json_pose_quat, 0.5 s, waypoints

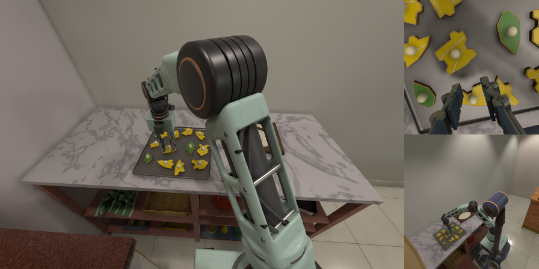R 458 324 80, 0 0 -100, 1 -100 0, 32. Base. Camera 3 140 583, 74 5 -67, 6 -100 0
{"arm": {"position": [0.458, 0.324, 0.080], "rotation": [0.002, 1.000, 0.003, 0.002], "gripper": 0.032}, "base": [0.000, 0.000, 0.000]}

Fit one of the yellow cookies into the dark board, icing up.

{"arm": {"position": [0.419, 0.334, 0.064], "rotation": [0.003, 1.000, 0.003, 0.005]}}
